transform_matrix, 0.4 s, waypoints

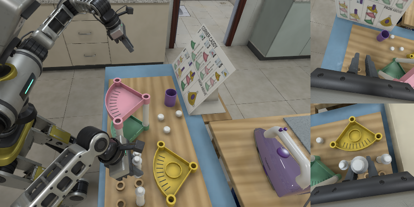R 485 -260 134, 50 6 -86, 13 -99 1, 24. L 459 252 257, 50 4 -87, 8 -100 0, 18. Camera 495 -547 726, 8 69 -72, 100 -7 4
right matrix: 0.856 0.127 0.500 0.485 0.112 -0.992 0.059 -0.260 0.504 0.005 -0.864 0.134; gripper: 0.024
left matrix: 0.864 0.080 0.497 0.459 0.070 -0.997 0.039 0.252 0.499 0.001 -0.867 0.257; gripper: 0.018

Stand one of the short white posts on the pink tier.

right matrix: 0.835 0.255 0.488 0.477 0.223 -0.967 0.125 -0.219 0.504 0.005 -0.864 0.225; gripper: 0.014
left matrix: 0.863 0.081 0.499 0.459 0.074 -0.997 0.035 0.252 0.500 0.007 -0.866 0.257
